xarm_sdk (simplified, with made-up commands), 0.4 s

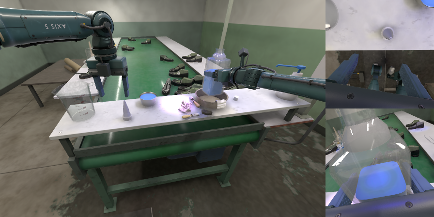R 770 -188 155, 90 37 -21, 38 -93 0, 82. L 542 214 147, 1 0 -100, 4 -100 0, 80. Camera 118 7 374, 83 7 -56, 8 -100 0
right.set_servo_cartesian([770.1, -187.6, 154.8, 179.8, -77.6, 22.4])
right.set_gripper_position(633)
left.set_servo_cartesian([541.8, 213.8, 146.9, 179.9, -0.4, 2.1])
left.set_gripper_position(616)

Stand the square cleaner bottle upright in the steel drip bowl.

right.set_servo_cartesian([768.9, -188.4, 114.3, 179.7, -77.7, 22.6])
right.set_gripper_position(587)
left.set_servo_cartesian([541.4, 213.9, 147.2, 179.9, -0.5, 2.1])
